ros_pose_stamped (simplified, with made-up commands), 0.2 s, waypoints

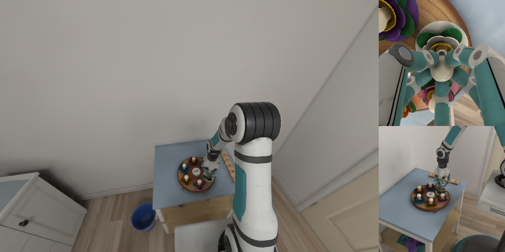R 477 -21 89, 0 0 -100, -96 26 0, 24, tips 0 -20 146, 19 -6 146, 12 16 146, -12 16 146, -19 -6 147. Base. Camera 27 176 873, 77 -10 -63, -13 -99 0
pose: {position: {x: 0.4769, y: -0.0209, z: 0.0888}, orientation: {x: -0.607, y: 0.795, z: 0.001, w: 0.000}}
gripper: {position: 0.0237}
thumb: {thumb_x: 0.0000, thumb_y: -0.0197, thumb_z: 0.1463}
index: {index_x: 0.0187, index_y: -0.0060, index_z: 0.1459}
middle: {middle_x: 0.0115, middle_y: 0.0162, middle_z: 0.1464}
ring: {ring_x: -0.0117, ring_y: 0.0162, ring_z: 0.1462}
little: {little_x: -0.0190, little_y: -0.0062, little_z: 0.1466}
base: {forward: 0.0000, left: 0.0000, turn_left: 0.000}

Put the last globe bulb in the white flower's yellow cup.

pose: {position: {x: 0.4777, y: -0.0212, z: 0.0850}, orientation: {x: -0.607, y: 0.795, z: 0.001, w: 0.000}}
gripper: {position: 0.0082}
thumb: {thumb_x: 0.0000, thumb_y: -0.0165, thumb_z: 0.1449}
index: {index_x: 0.0135, index_y: -0.0039, index_z: 0.1431}
middle: {middle_x: 0.0065, middle_y: 0.0119, middle_z: 0.1431}
ring: {ring_x: -0.0077, ring_y: 0.0105, ring_z: 0.1432}
little: {little_x: -0.0127, little_y: -0.0031, little_z: 0.1436}
